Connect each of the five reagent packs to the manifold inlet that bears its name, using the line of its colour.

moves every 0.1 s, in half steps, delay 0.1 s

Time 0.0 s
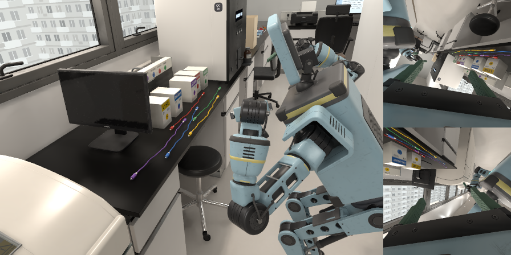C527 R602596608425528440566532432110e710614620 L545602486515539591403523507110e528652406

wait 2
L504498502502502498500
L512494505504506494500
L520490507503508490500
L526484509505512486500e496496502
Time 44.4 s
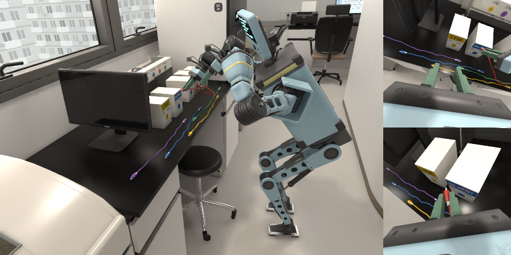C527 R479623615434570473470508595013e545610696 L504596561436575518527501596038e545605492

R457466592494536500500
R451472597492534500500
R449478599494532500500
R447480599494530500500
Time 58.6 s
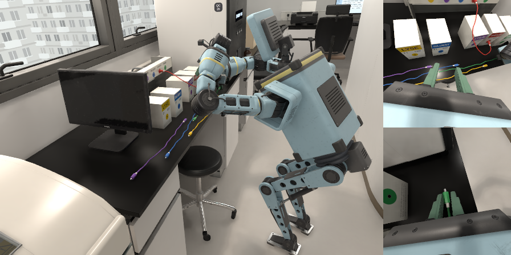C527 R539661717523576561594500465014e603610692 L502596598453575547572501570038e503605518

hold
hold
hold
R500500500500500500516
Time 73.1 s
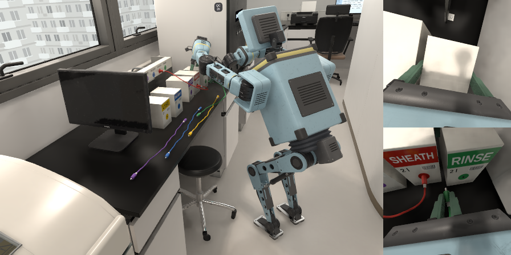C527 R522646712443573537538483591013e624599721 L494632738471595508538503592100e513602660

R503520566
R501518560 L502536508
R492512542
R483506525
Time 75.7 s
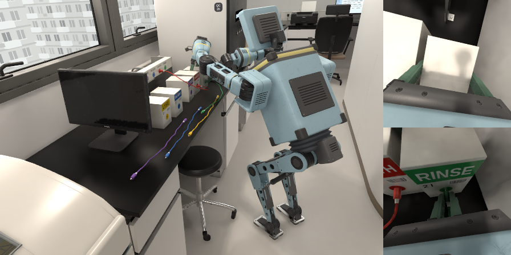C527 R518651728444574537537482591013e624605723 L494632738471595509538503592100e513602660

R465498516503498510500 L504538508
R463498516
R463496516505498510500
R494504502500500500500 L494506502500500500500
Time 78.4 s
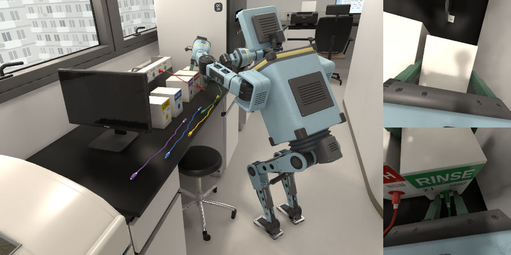C527 R516651730443573537537482591030e623606722 L493632739471595509537503593110e513602660

hold
hold
hold
R508492496 L496492498
R516480491 L496478496500500500500
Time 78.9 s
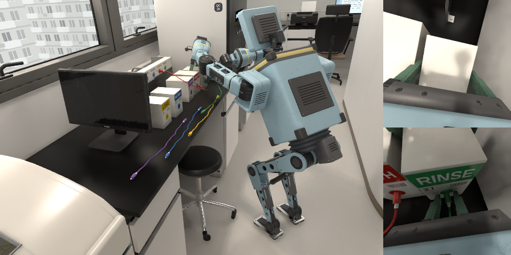C527 R516651729443573537538483591030e624606722 L493632739471595509537503593110e513602660

R527462483 L493456486502502502500
R539452476502498500500 L492442468500502504500
R547448474502496500500 L487446443500504506500
R553452475500494500500e547464518 L484458423502504508500
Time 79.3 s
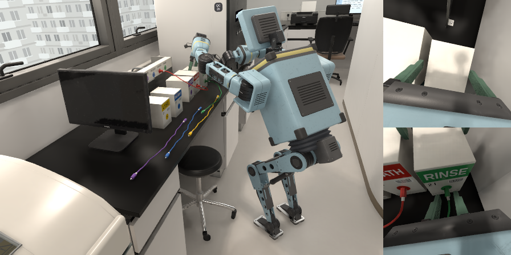C527 R522644726442572538537482591030e628601725 L492625736470595510538502593110e512598658

R565472483498486498500e564478529 L479464405502504508500
R584496492498474498500e592500545 L477468401502506508500e435490407
R596516503498468498500e611518550 L481472407502508508500e445482401
R600520507498466498500e616524544 L483474407502506508485e455482404
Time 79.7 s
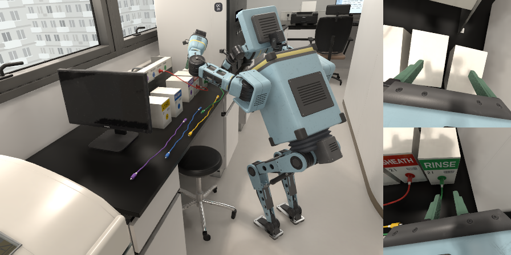C527 R536637722439573530526483595030e643597731 L488617718465592515541501591110e497597640

R600520505498464498500e618526534 L487472403505508510500
R600520503496464498500 L493472402505510510460
R600520503496464498500 L509472407507512512460
R602522505498464498500 L526472413509516516460
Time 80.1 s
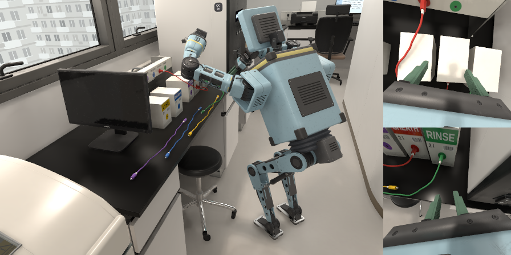C527 R558641723434574512501484599030e669602739 L485611697459589521547501588081e488595619

R600516507498466498500 L530480412511512517463
R601510513498468498500e612528488 L527490406511502519476
R597498523496478498500e601518479 L522502411511492519500
R592482535496490498504e591512473 L514510417511484517500
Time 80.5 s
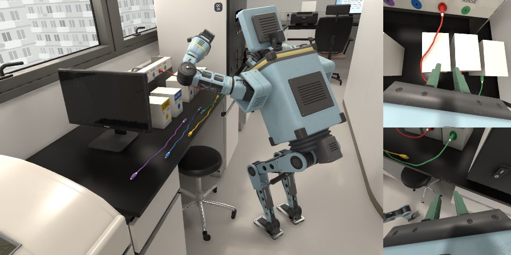C527 R581644724434574494476486596030e693610738 L490607678450581531553501585028e484598601

R581464548496504498500e575502472 L509512437509484514500e500506454
R567450559496514498504e557494475 L504510460504488508500e500500466
R559442565496520498500e545488478 L501504478502494504500e501500484
R557440565496524498500e537486478
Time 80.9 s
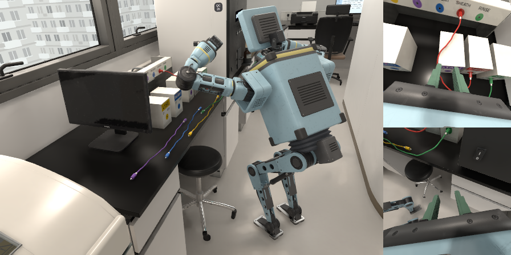C527 R599637734434575492476490597037e710611732 L492609664438572531544500590028e483600591

R559434555496526498500e535486478
R560430541496530498503e531484478
R559426519496532498500e531478476
R556428495496534498500
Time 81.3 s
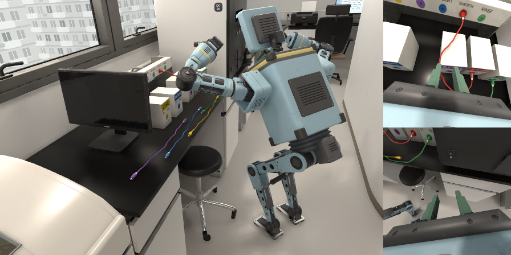C527 R612622746434575503496493600040e718607727 L492609663438572531544500590028e483600590

R553430473496536500500
R550432457496536500500e515490485
R548432450496534500500e506494494
R548434450496534500500e498488498
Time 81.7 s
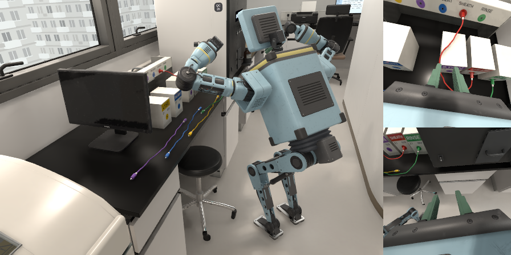C527 R624606741437576518523495597040e724604722 L492609663438572531544500590028e483600590

R548432450496534500500e492482502
R547434448496534500500e486470501
R547434448494534500500
R547432448496534500500e474452499
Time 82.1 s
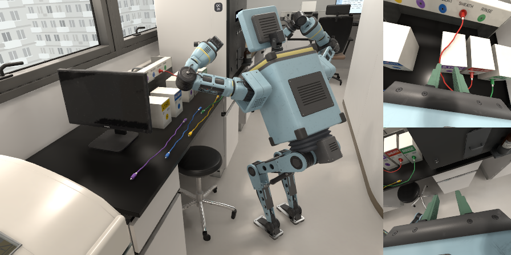C527 R634591730444576533548498588040e723600721 L492609663438572531544500590028e483600590

R546436450496534500500e470450500
R542442454496532500500
R532454464496524498500
R521470477498514498500e495468486
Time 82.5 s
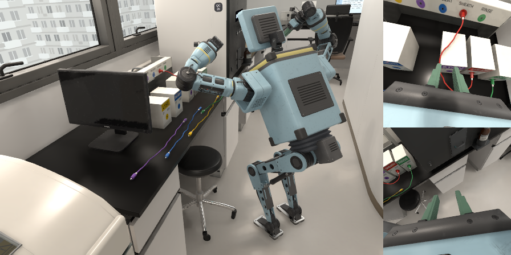C527 R644577719453577544569500572040e718589720 L492609663438572530544500590028e483600590

R511486489498506500500e503484488
Re504494494
hold
hold
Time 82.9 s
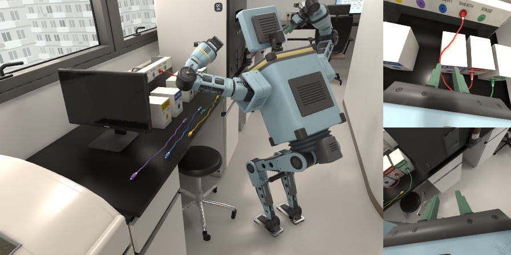C527 R648572716457577547574501567040e718585718 L492609663438572531544500590028e483600590

hold
hold
B500500501
B501497504
B503493510
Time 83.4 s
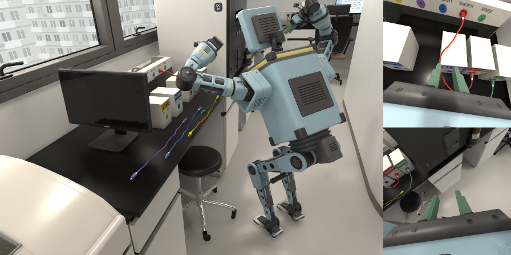C527 R647573716457577546574501568040e718585718 L492609663438572530543500590028e483600590

L502500502 B506488517
B508484523
B510480528
B512476533
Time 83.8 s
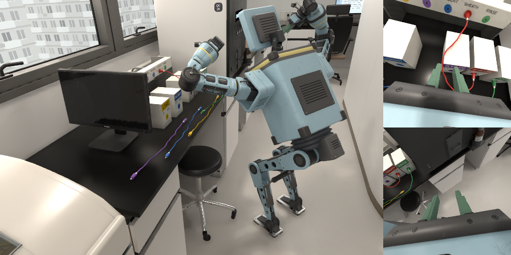C527 R645573722454577544570501572040e715585726 L493609660436572527538500592028e487600587

B513473538
B515471543
B516468546
B518466549
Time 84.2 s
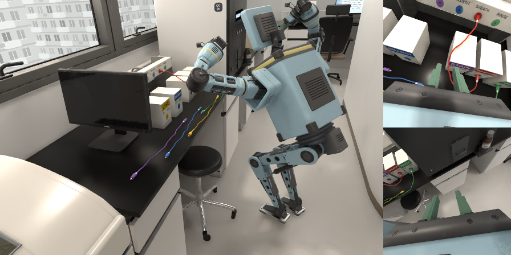C527 R638573735449577538561501580040e708585746 L495609655433572519527500596028e497600582

B518465551
B519464553
B519464553
B519464552
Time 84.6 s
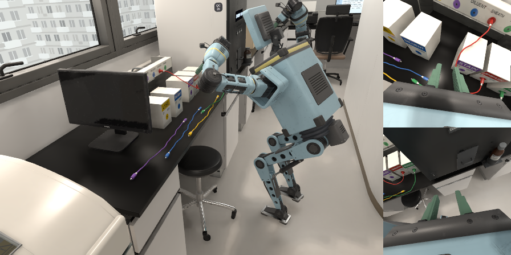C527 R627573750444577529547501588040e695585772 L498609648431572508511500599028e512600576

B518464551
B518465550
B517467548
B516470544
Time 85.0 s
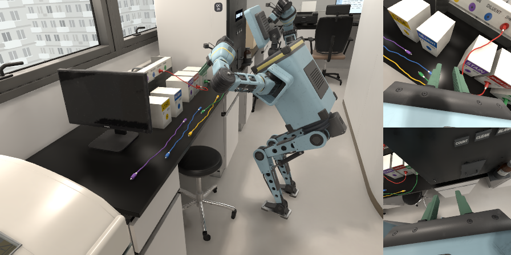C527 R615573763440577520533501594040e678585795 L503609642431572497496500600028e528600574

B514473540
B512476536
B510478531
B509482525
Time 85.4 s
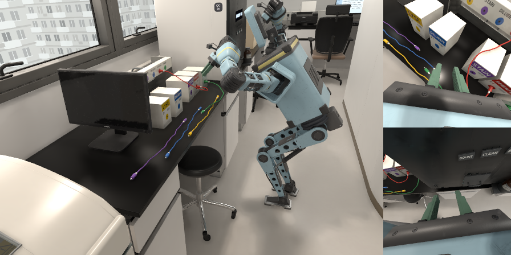C527 R603573771438577513521501598040e661585811 L507609638431572489484500599028e540600573

B507486519
B504491513
B502495507
hold
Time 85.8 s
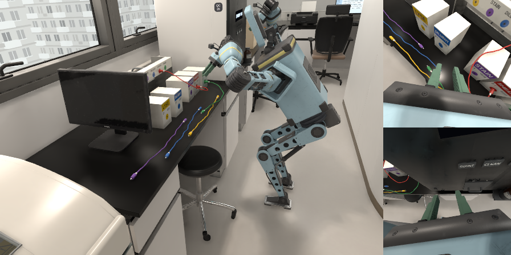C527 R598573774437577510516501599040e652585819 L509609637432572485479500598028e547600573

hold
hold
L498510494500494500500
L497522488500488500500e506498496
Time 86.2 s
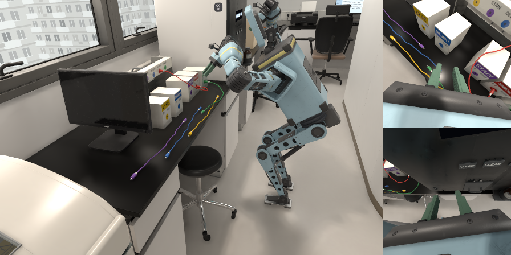C527 R598573774437577510516501599040e652585819 L509610636432572485478500598028e547600573

L495536482500480500500e508496494
L493548474500472500500e506496498
L490556470498468500500e504496498
L490558470498466500500e500496502
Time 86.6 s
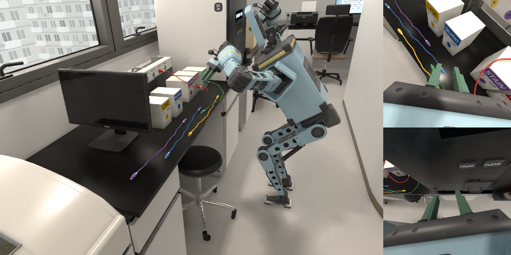C527 R598573774437577510516501599040e652585819 L508617632435572475464500593028e548600572

L492556470500466502500e500496502
L492556470500468502500e500496502
L493556472500468500500e496496504
L493556472500468500500e492500508
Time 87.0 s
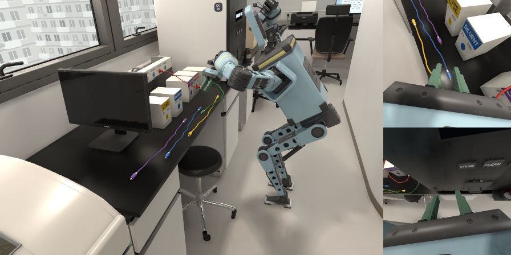C527 R598573774437577510516501599040e652585819 L505631625444571457439500580028e548599572

L493558472498468500500e488508509
L495562472500468500500e488512509
L495564478500474500500
L497562484500482500500
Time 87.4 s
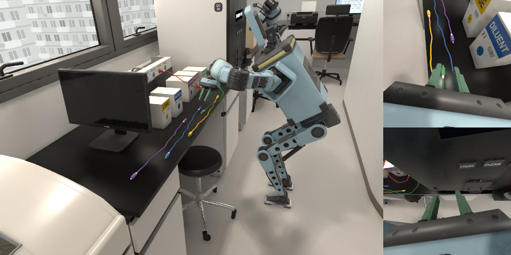C527 R598573774437577510516501599040e652585819 L504644619456571445422500563028e546600574

L500548492
L500530498500498500500
L500514500
hold
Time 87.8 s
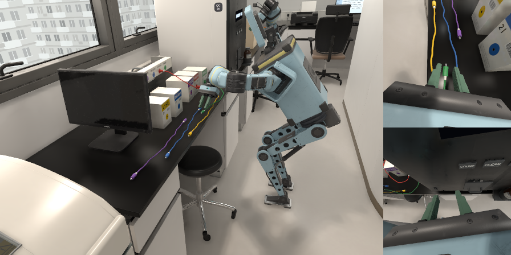C527 R598573774437577510516501599040e652585819 L504653618459571442418500558028e544604575

hold
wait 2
L500502502500496500500
L500508502500490500500
L502510500500486500500
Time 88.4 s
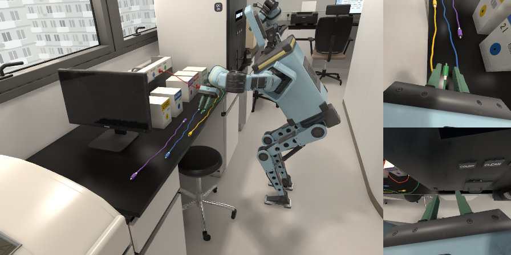C527 R598573774437577510516501599040e652585819 L504654618460571442418500557028e544604575

L502512500500490500500
L500512500500496500500
L500512500
L500510500
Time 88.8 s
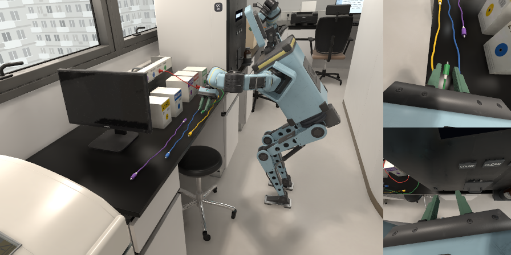C527 R598573774437577510516501599040e652585819 L504656618464571439414500551028e542605577

L500510500e500496500
L500512500
L500512500
L500512500
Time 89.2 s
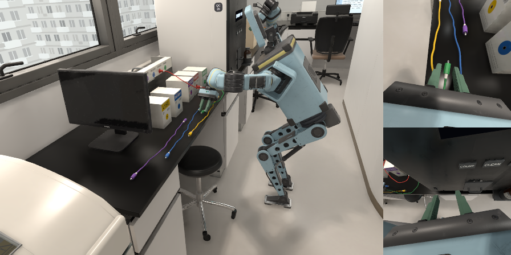C527 R598573774437577510516501599040e652585819 L504658618464571439414500551028e542604578

L500500500
hold
hold
hold
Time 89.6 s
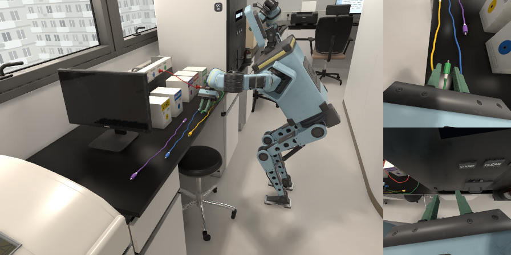C527 R598573774437577510516501599040e652585819 L504659618464571439414500551028e542605578

hold
hold
L498500498
L498500496500502500472
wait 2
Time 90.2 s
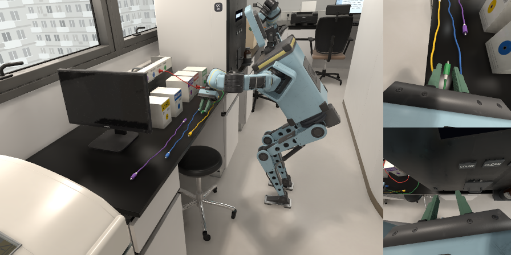C527 R598573774437577510516501599040e652585819 L504659617463571439414500552020e542605577

hold
hold
hold
L500488500
L496472504
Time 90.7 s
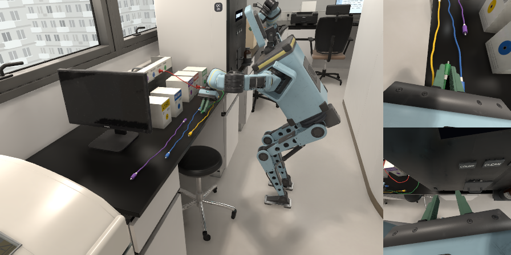C527 R598573774437577510516501599040e652585819 L504658617463571440415500552013e542605577

L487452515502508500500
L473436527502516500500
L460430542502526502500e499466514
L449434553502534504500e495464524
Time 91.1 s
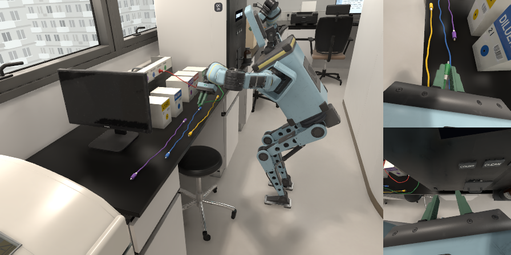C527 R598573774437577510516501599040e652585819 L500647622459571444419499559013e543602578

L445436559502536504500e493470524
L445436561502536502500
L445436559502536502500e489488523
L445438559502536504500
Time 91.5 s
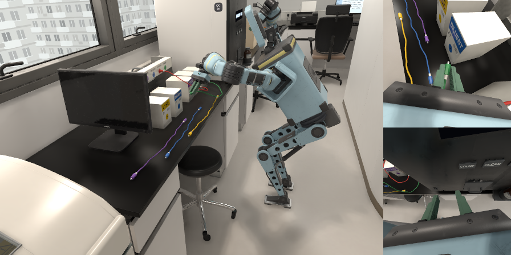C527 R598573774437577510516501599040e652585819 L488633635444571458438497578013e541595583

L447438561502536504500e487496523
L449436563504538504500e487496525
L454442570504536504500e483500529
L462444580504536504500e478498541
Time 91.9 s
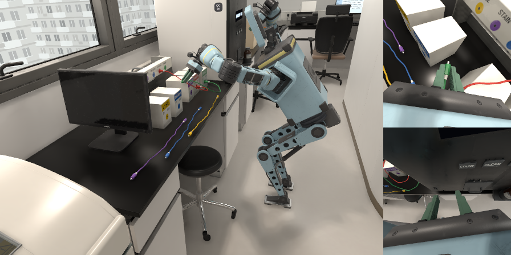C527 R598573774437577510516501599040e652585819 L478621647435571475459495591013e538593589

L475452591504534502500
L487460599504530502500
L497468604506528502500
L501474608506528502500e487484557
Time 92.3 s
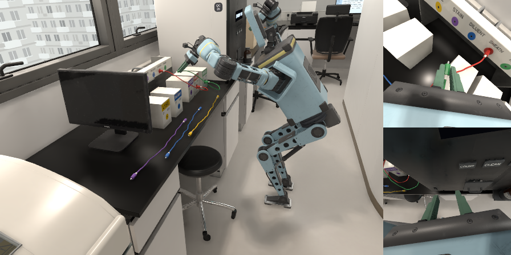C527 R598573774437577510516501599040e652585819 L472609669429571496485491598013e534592599

L493484604506528502500e489490553
L481494595508532502500e486502547
L462510576508534502500e486518531
L445522557508534500500e485528521
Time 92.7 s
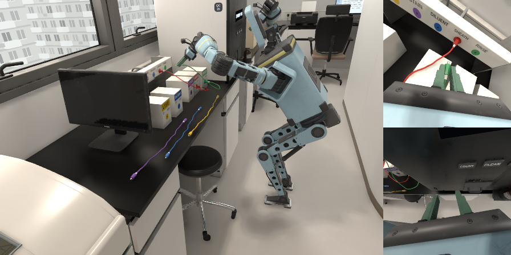C527 R598573774437577510516501599040e652585819 L470606691431570516508486599013e531590611

L434532535508534500500e485536511
L433536523508530500500
L447530513506522500500
L466518508504514500500
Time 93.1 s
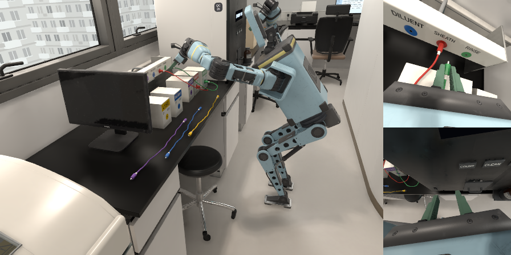C527 R598573774437577510516501599040e652585819 L456613699437570535531480593013e528597615

L484508501
hold
hold
hold
hold
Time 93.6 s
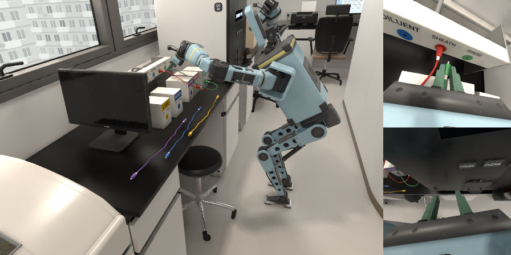C527 R598573774437577510516501599040e652585819 L453615700439569539535479591013e527599617

L503502510
L503502522
L504504540
L503504552
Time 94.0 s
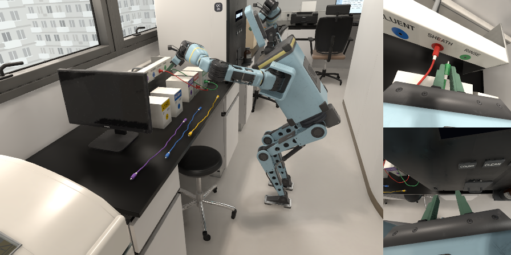C527 R598573774437577510516501599040e652585819 L453615703439569539535479591013e526599618

L501506554
L498504548e498494548
L492502532e500494538
L487500517e499500526
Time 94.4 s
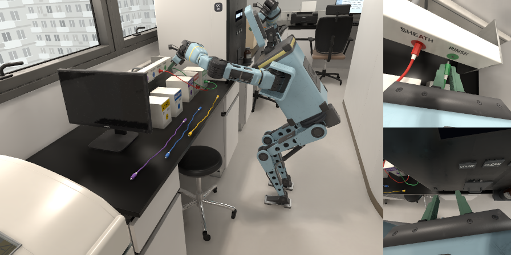C527 R598573774437577510516501599040e652585819 L453616714439569539535479591013e526599628

L490502506e501500512
L496500502
hold
hold
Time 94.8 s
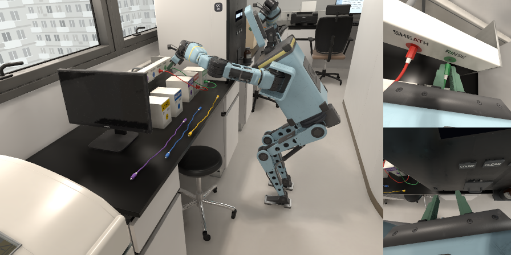C527 R598573774437577510516501599040e652585819 L452616716439569539535479591013e526599632

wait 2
L498500504
L496498506
L494498506
L490500505
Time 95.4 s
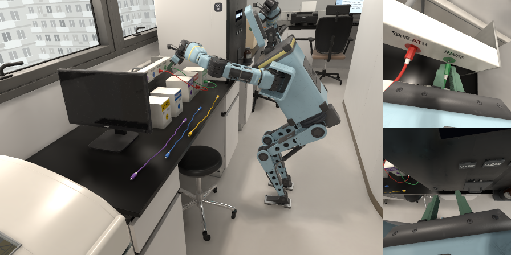C527 R598573774437577510516501599040e652585819 L451616716439569539535479591013e526599633

L490500505500500502500
L488498505
L484496505502500504500
L480496507502500506500
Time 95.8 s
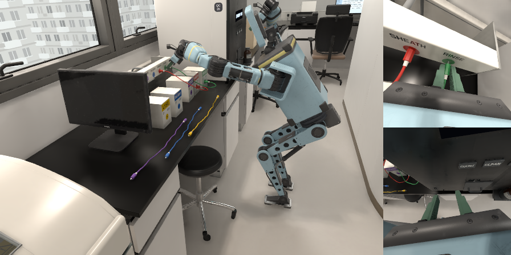C527 R598572774437577510516501599040e652585819 L450616717439570539535479591013e526599635

L474494507502500508500
L470492510
L467492512506498510500
L465496512
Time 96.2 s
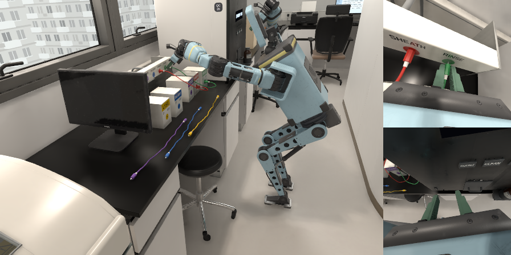C527 R599572774437577510516501599040e652585819 L450615717440570538535480591014e527599637

L469502512504500508500
L465502514
L461502516
L463502516
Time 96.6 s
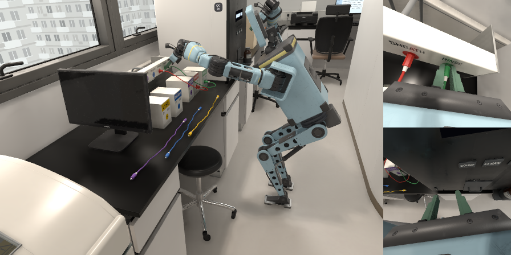C527 R599572774437577510516501599040e652585819 L448615717439569539535479591014e527599639

L494506502500500500500
hold
hold
hold
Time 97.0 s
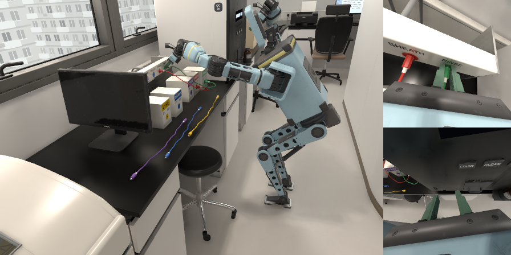C527 R598573774437577510516501599040e652585819 L448615718439569539535480591013e526599638

L492506506
hold
L494506504
L502506502
L510506497
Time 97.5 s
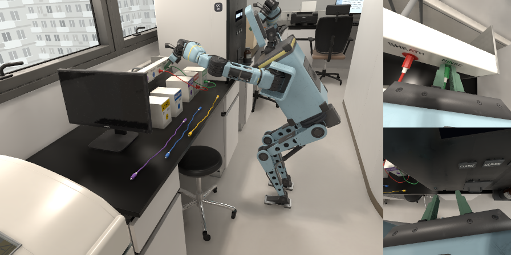C527 R598572774437577510516501599040e652585819 L448615718439569539535480591013e527599638

L522506493500500498500
L531504484502502492500
L530498468505502486500
L512488455513502483500
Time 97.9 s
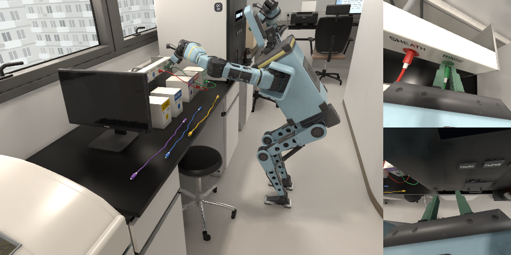C527 R598573774437577510516501599040e652585819 L451615716440569540535478591013e526599633

L502490452517502479500
L500492454515502479500
L502492464511502485500e501502472
L503494476507502490500e503496480
